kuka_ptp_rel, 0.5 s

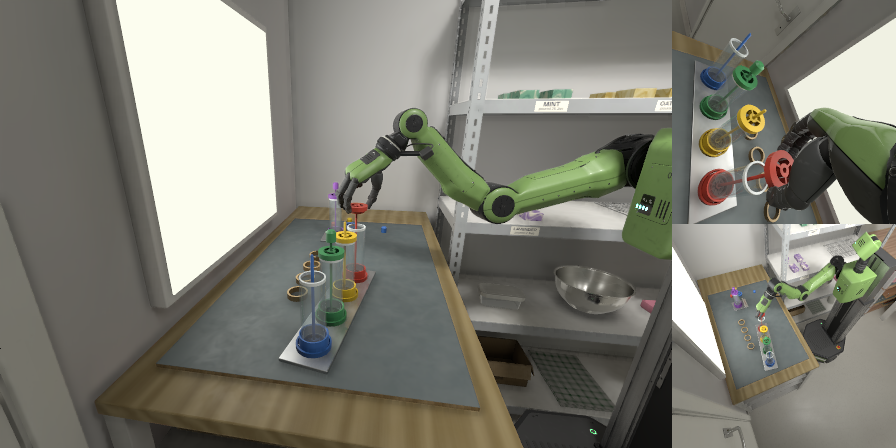R joints 68 -10 68 -95 -33, 721 -65 215, 18 -24 -95, 82 57 1, 45, tips 15 17 124, 24 76 125, 6 77 125, -10 43 56. Torso joints 599. Base. Camera 684 660 412, 12 -94 -32, -99 -13 0

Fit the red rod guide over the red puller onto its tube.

PTP_REL {A1 -4.95, A2 0.02, A3 1.49, A4 3.32, A5 -1.13}
GRIP(29.6)
